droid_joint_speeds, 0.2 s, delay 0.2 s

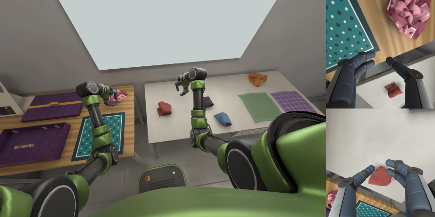R joints 9 21 104 27 -87 148, 631 -243 952, 8 6 -99, -85 -51 -10, 24, tips 0 -21 146, 12 20 146, -12 20 146. L joints 8 21 104 27 -87 149, 630 237 953, 9 -5 -99, 85 -52 10, 24, tips 0 21 145, 12 -20 146, -12 -20 147. Torso joints 597. Base. Head -11 57. Camera 103 -13 1589, 53 -10 -84, -19 -98 0

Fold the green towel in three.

[0.01, 0.00, 0.01, 0.01, -0.01, 0.00, 0.81, 0.000, 0.000, 0.000, 0.000, 0.000, 0.000, 0.000, 0.000, 0.000, -0.01, 0.00, 0.01, -0.01, 0.00, 0.01, 0.81, 0.000, 0.000, 0.000, 0.000, 0.000, 0.000, 0.000, 0.000, 0.000, 0.000, -0.010, -0.047, 0.00, 0.00, 0.00]
